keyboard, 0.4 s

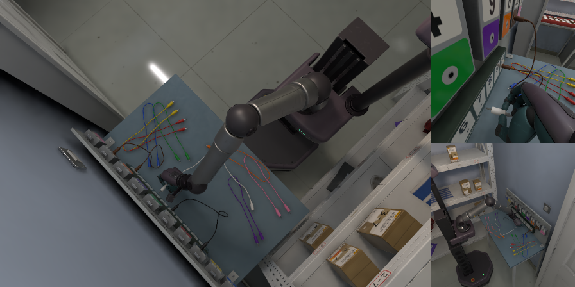R -213 1421 33, -27 88 -38, -68 10 73, 0, tips 17 35 106, 19 57 108, 7 45 63, -11 43 56, -22 41 51. Base. Camera 1497, 0 99 15, 100 0 0

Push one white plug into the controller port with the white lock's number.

> x1
